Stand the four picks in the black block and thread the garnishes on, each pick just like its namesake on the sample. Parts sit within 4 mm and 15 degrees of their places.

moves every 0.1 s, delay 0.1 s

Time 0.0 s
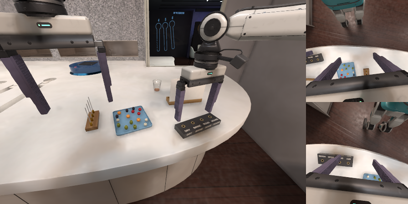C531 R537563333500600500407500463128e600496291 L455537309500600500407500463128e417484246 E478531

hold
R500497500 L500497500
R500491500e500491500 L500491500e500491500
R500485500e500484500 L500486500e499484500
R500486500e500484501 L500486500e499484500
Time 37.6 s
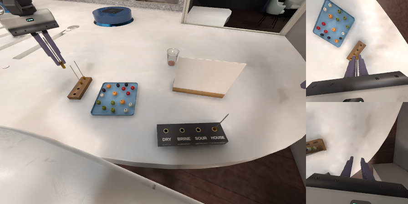C550 R638568321500600500583500444030e612509250 L403565360500600501423500436011e378520293 E520551

L545503482
L549507479e503496503
L551508478499500499500e505493505
L552507478
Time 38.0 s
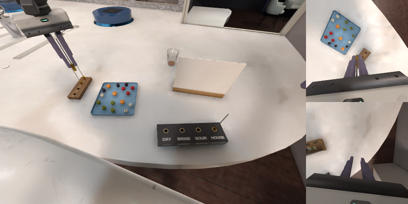C550 R638568321500600500583500444030e612509250 L422566352499600501423500436011e380519294 E520551

L552508479
L551509479
L551508479
L552508478e520486516
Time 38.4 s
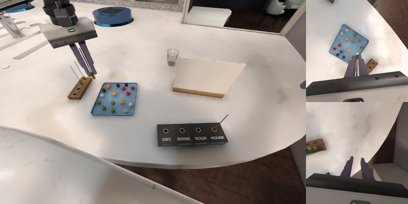C550 R638569321500600500583500444030e612509250 L444570343499600500423500436011e386516300 E520551

L552508478
L552507478
L552508479
L552508479e535486519
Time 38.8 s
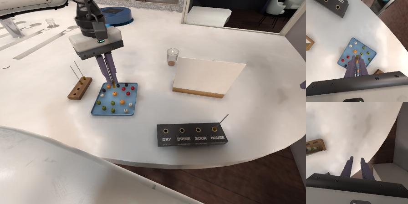C550 R638568321500600500583500444030e612509250 L466573333499600500423500436011e398510309 E520551

L552508479e539487518
L552507478e542487516
L551508479
L551507479
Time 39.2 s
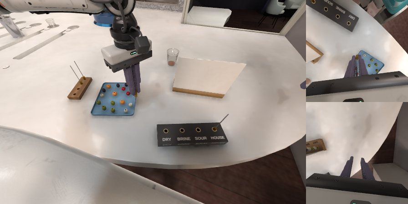C550 R638568321500600500583500444030e612509250 L488576323499600500423499436011e417504316 E520551

L552507479
L552508479
L552508479e552496503
L551508479e552496499
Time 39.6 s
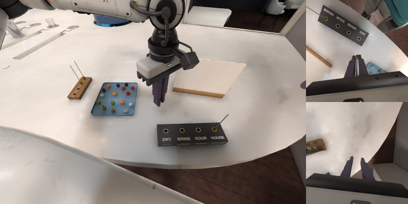C550 R638568321500600500583500444030e612509250 L510580314499600500423499436011e440502319 E520551

L551507479
L551508479
L549510480
L541514484
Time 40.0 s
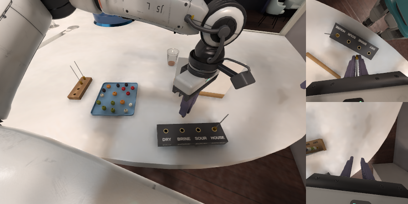C550 R638568321500600500583500444030e612509250 L532583304499600500423499436011e463504316 E520551

L531517488
L518516493
L508512497
L502506500
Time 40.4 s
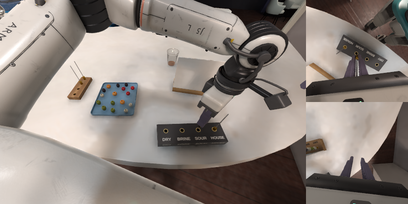C550 R638568321500600500583500444030e612509250 L544590299500600500423500436011e472508314 E520551

hold
hold
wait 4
L500501500
L499504500
